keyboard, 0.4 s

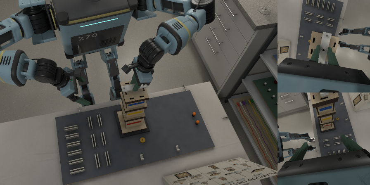R -168 905 569, 55 82 14, 26 -1 -96, 110. L 40 882 591, -25 97 -7, -27 0 96, 25. Base. Camera 1250, 6 84 53, 100 -7 0

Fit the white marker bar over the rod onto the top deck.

L> f9 w1 x25
